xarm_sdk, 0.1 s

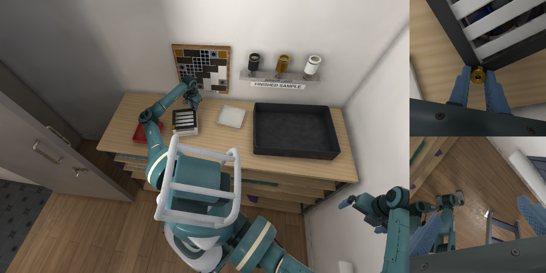R 362 -441 283, 0 0 -100, 0 -100 0, 110. L 474 487 103, 0 0 -100, -9 100 0, 21. Base. Camera -67 -175 1055, 37 41 -84, 66 -75 -7
right.set_servo_cartesian([361.6, -441.2, 282.9, 180.0, 0.0, -0.1])
right.set_gripper_position(850)
left.set_servo_cartesian([474.4, 486.8, 103.0, 179.9, 0.0, -174.7])
left.set_gripper_position(163)
base.move(0.0, 0.0, 0.0)

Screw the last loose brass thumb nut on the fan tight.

right.set_servo_cartesian([361.4, -441.2, 283.1, 180.0, 0.0, -0.1])
left.set_servo_cartesian([474.4, 486.8, 102.0, 179.9, 0.0, -196.8])
left.set_gripper_position(150)
base.move(-0.1, 0.2, 0.0)
